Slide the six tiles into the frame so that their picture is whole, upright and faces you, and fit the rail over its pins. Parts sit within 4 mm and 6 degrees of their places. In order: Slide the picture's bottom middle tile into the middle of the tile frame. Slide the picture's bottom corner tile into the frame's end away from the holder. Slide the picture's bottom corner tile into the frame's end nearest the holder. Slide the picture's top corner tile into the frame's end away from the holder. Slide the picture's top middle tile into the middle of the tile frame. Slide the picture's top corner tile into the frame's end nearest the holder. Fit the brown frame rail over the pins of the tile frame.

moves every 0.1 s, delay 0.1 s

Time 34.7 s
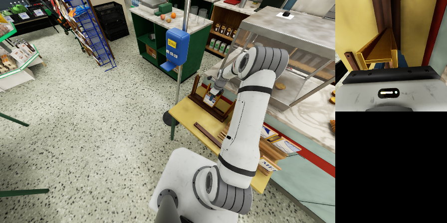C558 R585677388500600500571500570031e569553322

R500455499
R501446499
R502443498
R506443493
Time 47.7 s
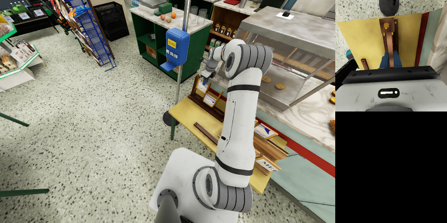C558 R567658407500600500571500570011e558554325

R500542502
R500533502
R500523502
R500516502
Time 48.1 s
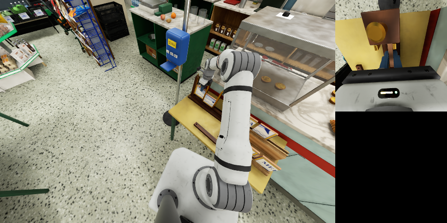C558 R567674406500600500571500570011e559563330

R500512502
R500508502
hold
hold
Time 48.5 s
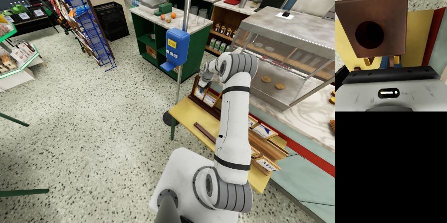C558 R567678407500600500571500570011e559565332

R500501502501500500520
hold
hold
hold
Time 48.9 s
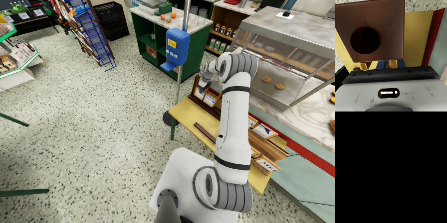C558 R567678407500600500571500570031e559565331

hold
hold
R500493499
R500482499
R500467500
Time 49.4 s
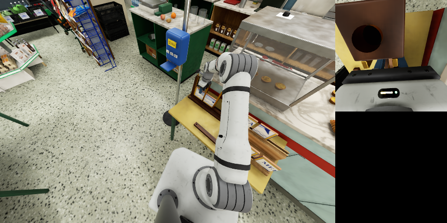C558 R567677407500600500571500570031e559563330

R500455500
R501446499
R502443497
R506444493
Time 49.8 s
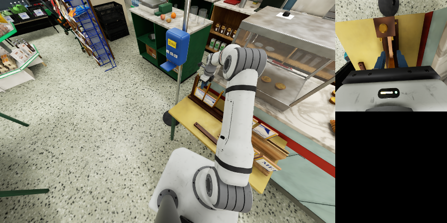C558 R567658407500600501571500570031e559554324

R512447486
R520454477
R528464469
R534478463
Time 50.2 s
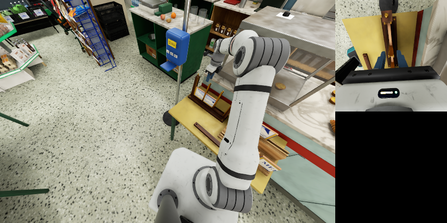C558 R573639400500600501571500570031e561542314

R537490459
R539497457499501499500
R539501457
R539502457
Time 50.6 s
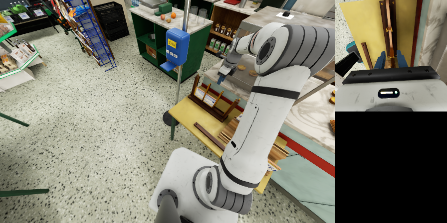C558 R588634384500600501572499570031e566534302

R539503457
R539502457
R539503457
R539502457
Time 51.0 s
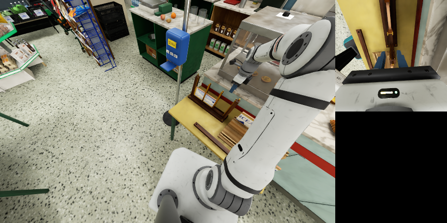C558 R604636368500600501572499570031e572529293

R539503457
R539502457
R539503457499500500500
R539502457
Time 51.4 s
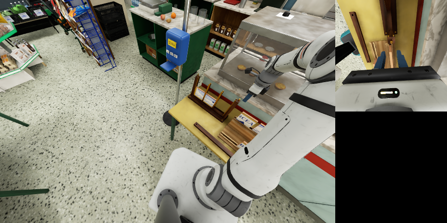C558 R620637351500600501572500570031e578526285

R539503456
R539503456
R539502457
R539503457499501499500
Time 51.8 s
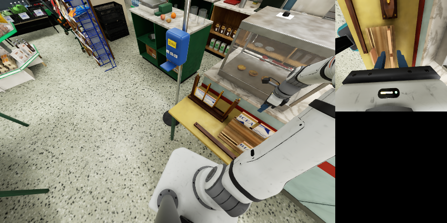C558 R636638334499600501572500570031e584526278

R538505458
R534514463
R526527471
R516533482
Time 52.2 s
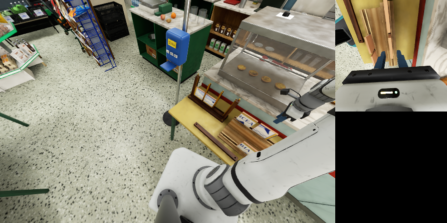C558 R650642319500600500573500569031e591528274

R507529492
R502519498
R500510500
R500504500
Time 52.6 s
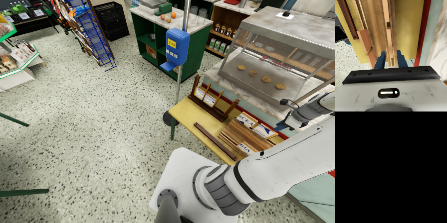C558 R653652315500600500573500569031e596531276

hold
R500501500
hold
hold
hold
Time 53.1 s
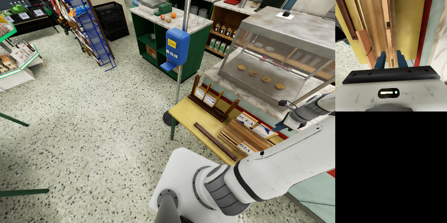C558 R653653315500600500573500569031e596531276

R500506500
R500513500
R500519499
R500519499
